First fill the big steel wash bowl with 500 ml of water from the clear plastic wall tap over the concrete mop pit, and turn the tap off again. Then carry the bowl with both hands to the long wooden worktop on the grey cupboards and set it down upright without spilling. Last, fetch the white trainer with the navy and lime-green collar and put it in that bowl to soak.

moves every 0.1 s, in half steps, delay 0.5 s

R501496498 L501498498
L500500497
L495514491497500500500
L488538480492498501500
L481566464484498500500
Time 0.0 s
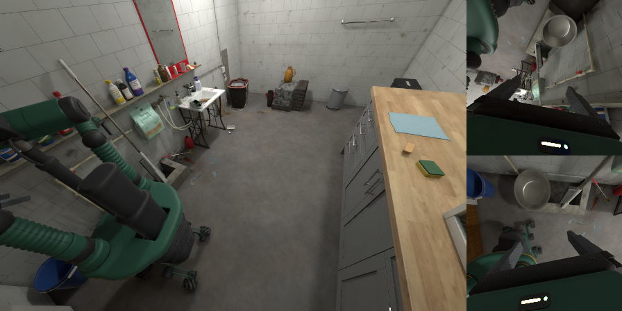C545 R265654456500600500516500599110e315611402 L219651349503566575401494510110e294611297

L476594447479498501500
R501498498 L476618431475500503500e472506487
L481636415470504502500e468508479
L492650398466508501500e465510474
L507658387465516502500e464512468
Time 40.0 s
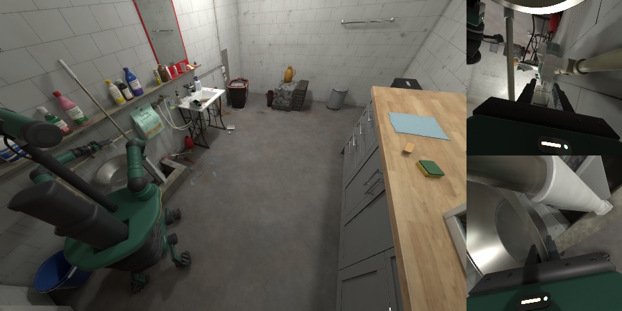C545 R235776502452584474574554540013e300676461 L194709527545526585412500547040e183667396

L521516388500520528500
L519520400500520531500
L514522413500522531500
L507524434500522531500
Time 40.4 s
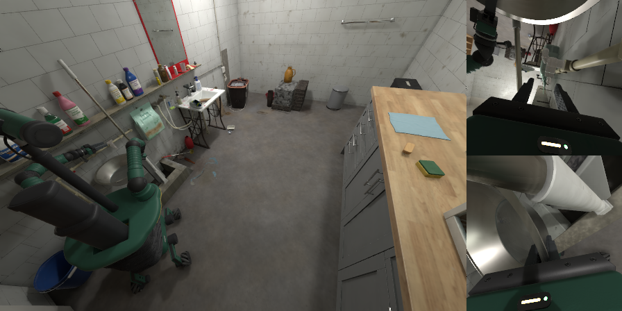C545 R235776502452584474574554540013e300676461 L191707512546528585413496549059e179660383

L500526449499522533500
L497526456499522533500
L494526459499522533500
L493526461501522534500
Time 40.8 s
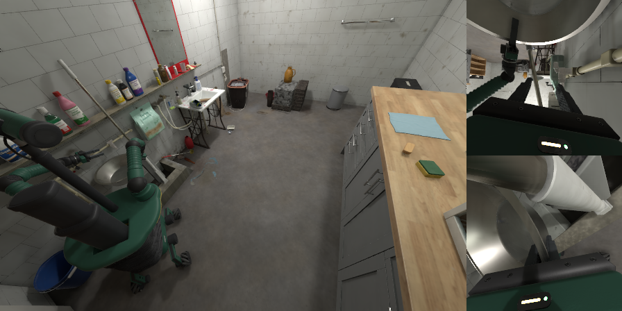C545 R235776502452584474574554540013e300676461 L193711490549536579421479558060e180650369

L493526461501522534500
L493526461499522533500
L493526461499520533500
L492524462501520534500
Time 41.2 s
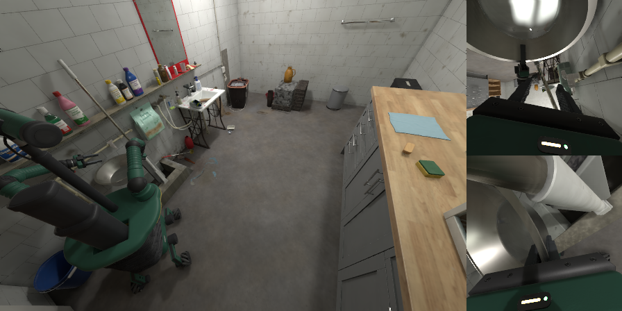C545 R235776502452584475574554540013e300676461 L193717479550548572437463568060e182646365

L492524462501520534500
L492524462501522534500
L490526461499522533500
L490524461499520533500
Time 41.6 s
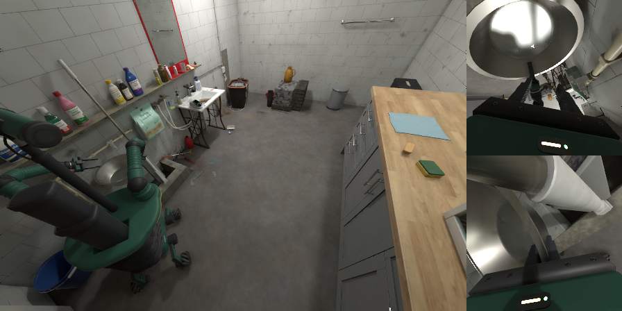C545 R235776502452584475574554540013e300676461 L191723471548559565459450576060e184643364

L490524461501520534500
L492524462501520534500
L490524461499520533500
L489524463499520533500
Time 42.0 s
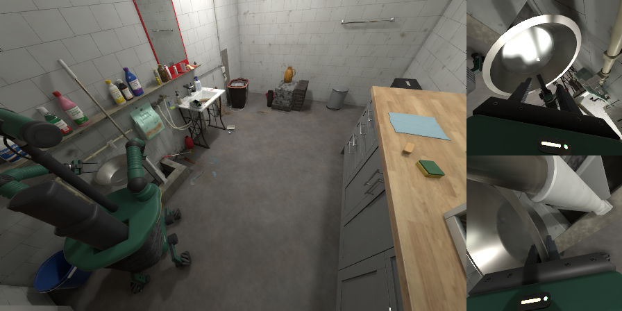C545 R235776502452584475574554540013e300676461 L189729464542569559484442580060e187640362

L489524463501520534500
L489522463501520534500
L491524464501520534500
L489532476500516528500
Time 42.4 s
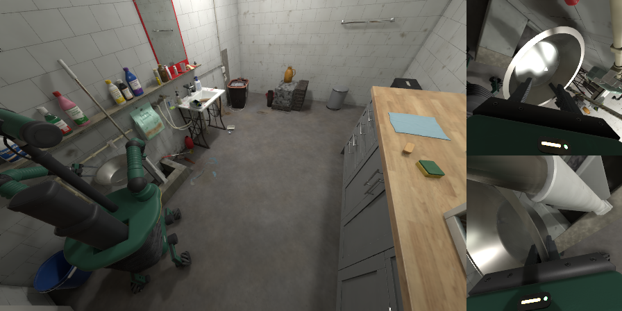C545 R235776502452584475574554540013e300676461 L186735456532578554510441580060e191637360

L487544487500514523500
L489558507499508514500
L492568522501504508500
L498570532
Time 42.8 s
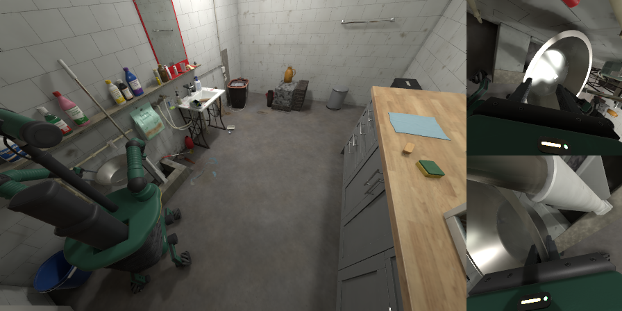C545 R235776502452584475574554540013e300676461 L183741449521584550535446576060e194634358

L504566534
L508558535499498502500
L509552530
L507538523
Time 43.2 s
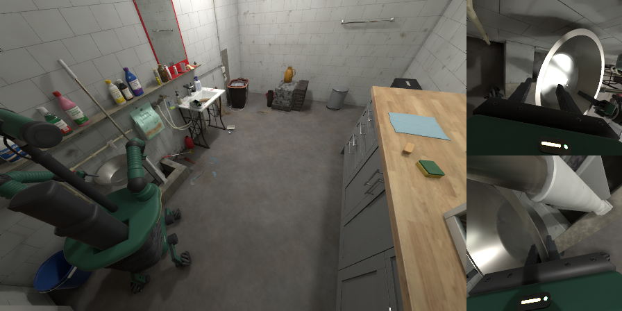C545 R235776502452584475574554540013e300676461 L181751446512587549551453572060e191636360

L506524515
L503510505
hold
hold
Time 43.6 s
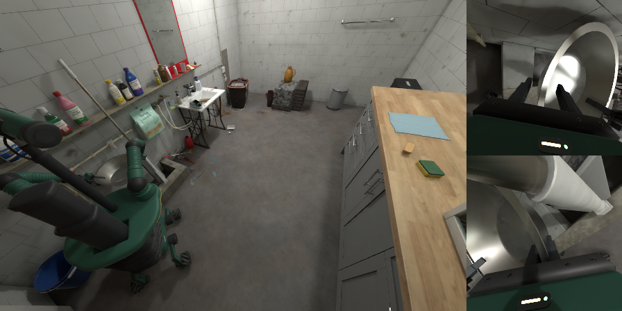C545 R235776502452584475574554540013e300676461 L181767454511587549552453571060e183648373

L503494500500500500460
L503494500500500500460
L501496498500500500460
L501496498500500500460
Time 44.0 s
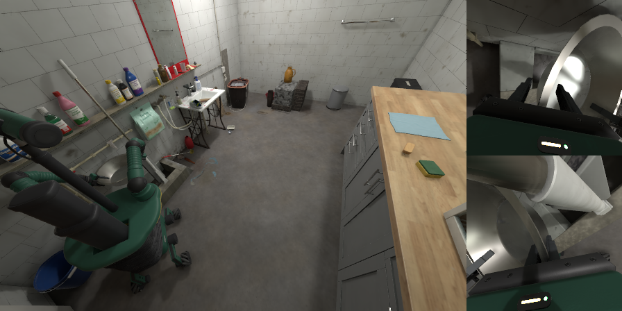C545 R235776502452584474574554540013e300676461 L181772457510587549552454572060e182651376

L501496498502500501470
hold
hold
hold
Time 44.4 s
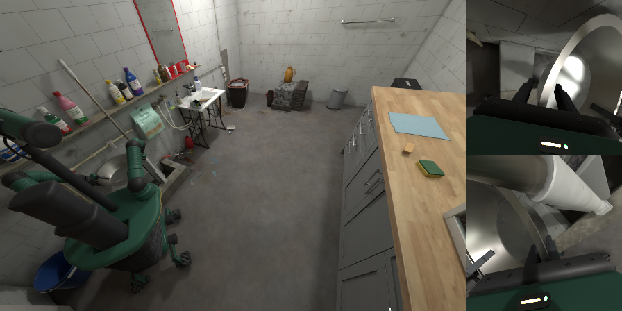C545 R235776502452584475574554540013e300676461 L182772457510587548552454572045e182651376

hold
hold
L501494498
L500494500
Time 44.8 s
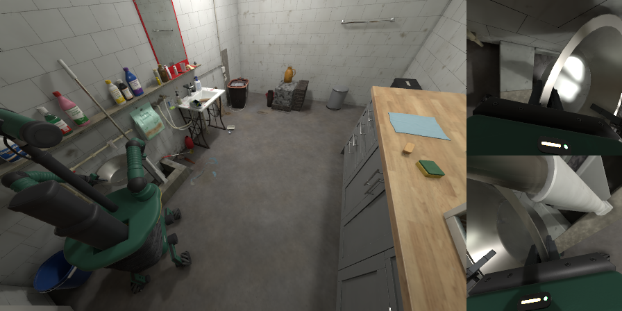C545 R235776502452584475574554541013e300676461 L181773457510587549552454572013e182651376

hold
hold
L501494498
hold
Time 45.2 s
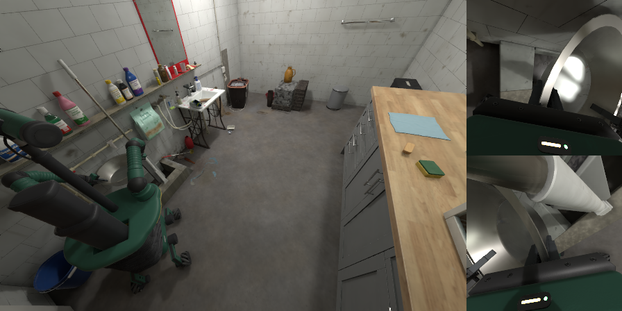C545 R235776502452584475574554541013e300676461 L181773457510587548552454572013e182651376

L503494500
R510486490495502506500 L507490498501504498500
R522480482495506506500 L514484496501508498500
R540472470496510505500 L526478493501512498500
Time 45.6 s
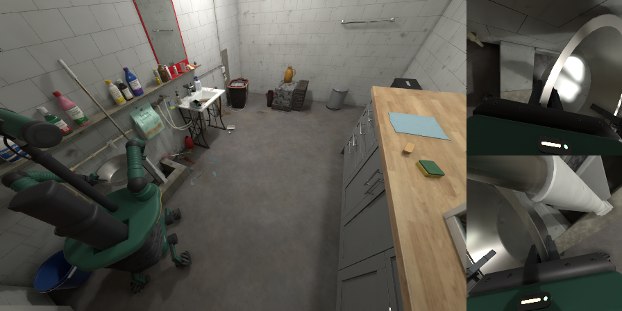C545 R235776502452584475574554540013e300676461 L181772457510587548552454572013e182651377

R556466460497514503500e538432482 L538474492503516497500
R570462449499518502500 L547472489503520497500
R578454442498520499500 L553468489504522495500
R580450439498520499500 L557464487504522495500
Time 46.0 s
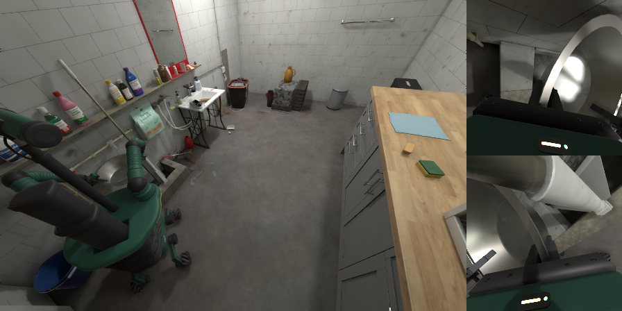C545 R235776501452584475574554540013e301674461 L182772457511587548552454572013e182651376

R578448439497518497500 L554460487503520497500
R565442445496514499500 L550450486503516497500
R555434452496508499500 L544438484503512500500
R543426460497504500500 L536426481
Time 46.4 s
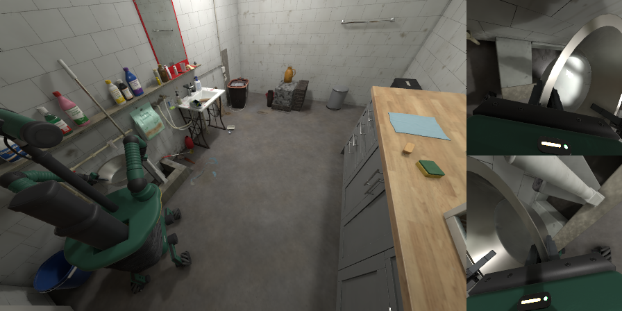C545 R246771494450585482579553532013e308659456 L188768456517587547559453566013e183649374

R533420465 L532418480504504501500
R528414469 L528414479
R527414470 L528414479
R524422473 L525422479
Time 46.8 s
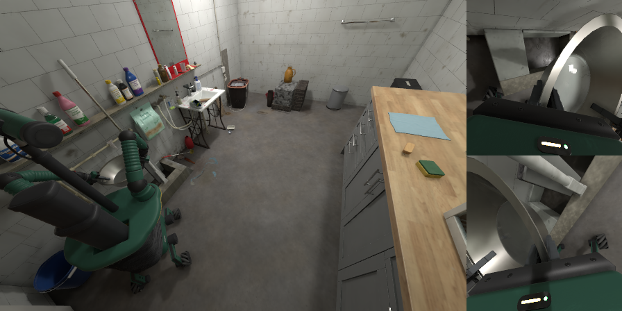C545 R261761483451587490584550521013e317642444 L198761453527586544566451556013e185645369

R522434476 L522432482
R517452483 L516448490
R510466488 L511464493
R505482494
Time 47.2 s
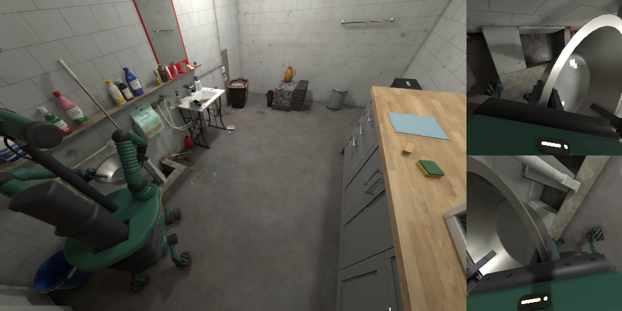C545 R269746476451587491585550518013e322631430 L205746448528586543568450554013e195635361

R501490496 L503490500
hold
hold
hold
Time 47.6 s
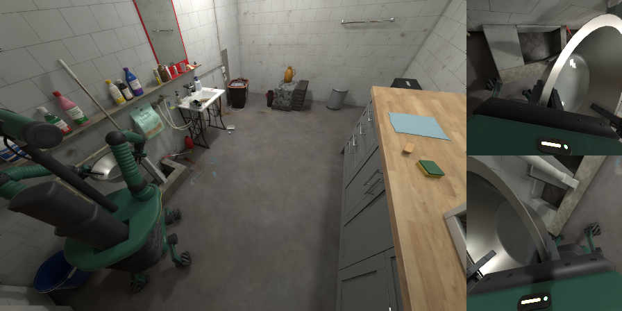C545 R273732472451587491585550518013e324625418 L209732444528586543568450554013e208627353

R501490496 L502490501
R501482496e497490503 L502482501e494490498
R501474496e498478506 L502472501e491480498
R498464496e499468507 L500464500e491470498
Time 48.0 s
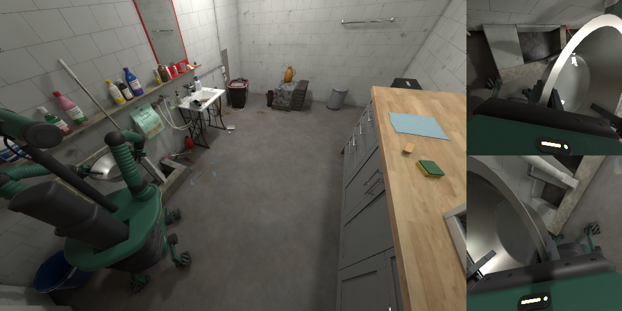C545 R274731472451587490585550518013e324625417 L210731444528586543568450554013e208626353

R500458497e501464506 L500456500e496464499
R500448497e500460503 L502448501e500458497
R501442496e500456500 L502440501e505456497
R501444496e500456500 L502442501e503456497
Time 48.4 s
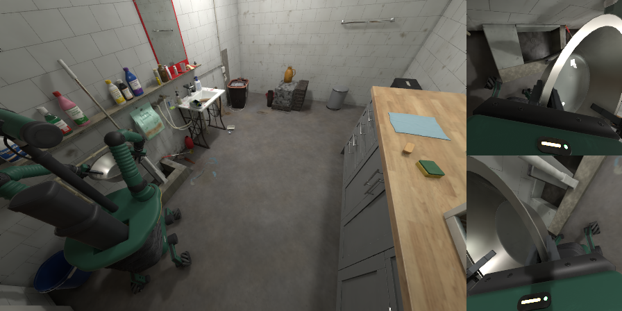C545 R274730472451587490585550518013e324624417 L210730444528586543568450554013e209626353

R501448496e500458503 L502446501e500456497
R500450497e499458504 L502450501e497458497
R500452497e499458504 L502450501e496458499
R500450497e501458506 L502450501e496458499
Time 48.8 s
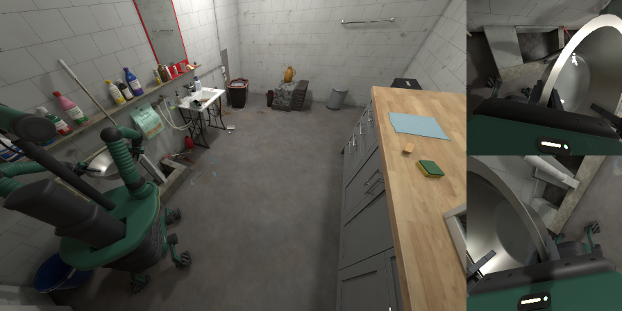C545 R274722472451587490585550518013e324616417 L210722444528586543568450554013e209618353

R501454496e501458506 L502452501e496458499
R498452496e501458506 L500450500e496458499
R498454496e499458507 L500452500e496458499
R500450497e499458504 L502450501e496458499
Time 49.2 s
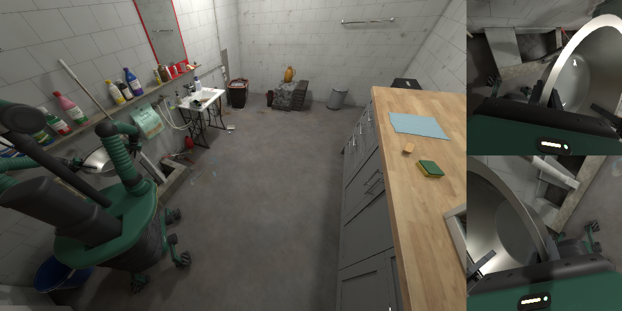C545 R274712472451587491585550518013e324607416 L210712444528586543568450554013e209609353

R501452496e499458504 L502452501e496458499
R501450496e500458503 L502448501e497458497
R501452496e501458506 L502450501e497458497
R500454497e499460507 L502452501e496458499
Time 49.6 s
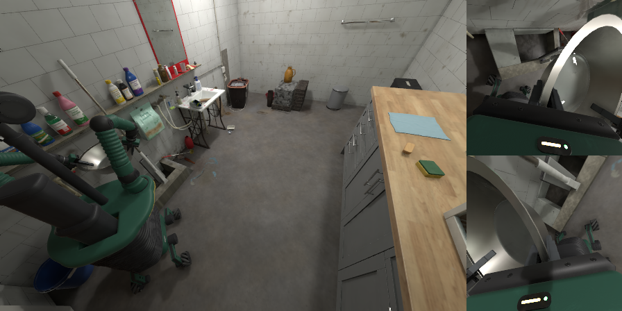C545 R274703471451587491585550518013e324598416 L210703444528586543568450554013e209599353

R500454497e499458507 L502452501e496458499
R501450496e501458506 L502450501e497458497
R501452496e501458506 L503452500e496458499
R499450494e499458504 L501448498e497458497
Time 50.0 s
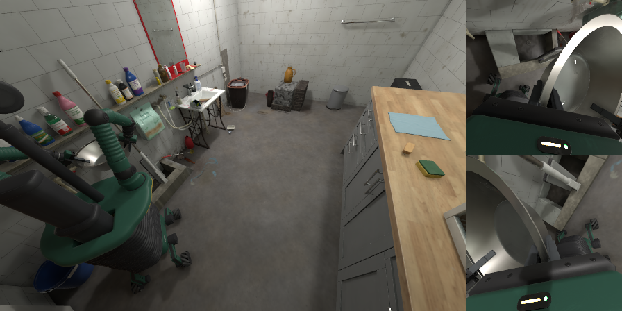C545 R274694471451587491585550518013e324589416 L210694444528586543568450554013e209590353

R499450494e499458504 L500448500e498458499
R500452497e501458506 L502450501e496458499
R501454496e499458507 L502452501e494458501
R501452496e501458506 L502450501e496458499
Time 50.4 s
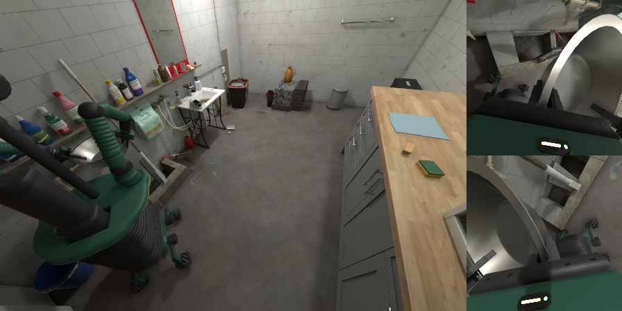C545 R274683472451587491585550518013e324578416 L210684444528586543568450554013e209579353

R501450496e499458504 L502450501e496458499
R501452496e501458506 L503450500e496458499
R501454496e499458507 L502452501e493458499
R501460496e500460510 L502458501e489460501
